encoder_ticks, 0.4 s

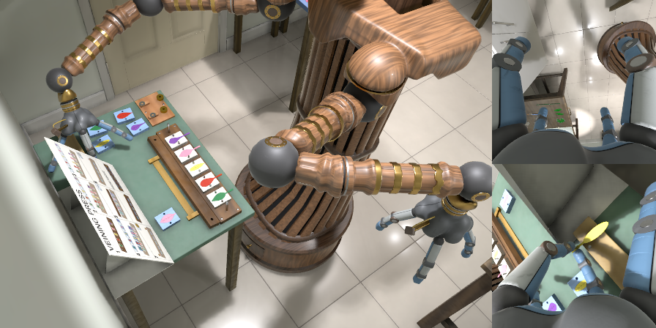R joints 44 82 -102 68 123 -65 101, 807 -217 56, -2 59 -81, 2 -81 -59, 2, tips 0 -10 179, 141 0 162, 0 12 179, -142 0 161. L joints 15 107 72 133 -114 -91 -17, 148 626 346, 0 0 -100, 68 -74 0, 195, tips 0 110 179, 110 0 179, 0 -110 179, -110 0 179. Torso joints 285. Camera 831 803 1383, -31 -47 -83, -88 48 6
2545,2979,888,2817,3451,1312,3194,2,0,-10,179,141,0,162,0,12,179,-142,0,161,2214,3268,2872,3556,749,1014,1852,195,0,110,179,110,0,179,0,-110,179,-110,0,179,285

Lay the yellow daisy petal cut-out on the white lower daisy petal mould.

2546,2981,890,2820,3452,1310,3196,0,0,-8,178,141,0,161,0,8,177,-139,0,163,2214,3268,2873,3556,749,1014,1852,195,0,110,179,110,0,179,0,-110,179,-110,0,179,285
